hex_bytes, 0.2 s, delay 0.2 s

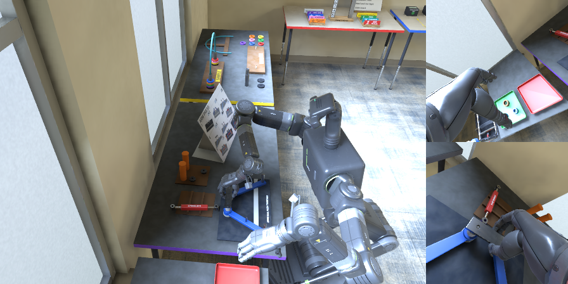R 77 1225 1095, 0 100 2, -100 0 9, 27, tips 16 25 124, 23 67 125, 7 67 125, -11 43 56, -22 41 51. L 151 941 601, 0 100 0, 99 0 -10, 96, tips 15 12 123, 21 -106 124, 4 -106 125, -13 -107 122, -28 -104 102. Base. Camera 1313, 0 63 77, 100 0 0

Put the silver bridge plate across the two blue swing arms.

802800858800800800DF4800800800800800800800800800800800800800800800800800800800800800000800800800800800800800800800800800800800800800800800800
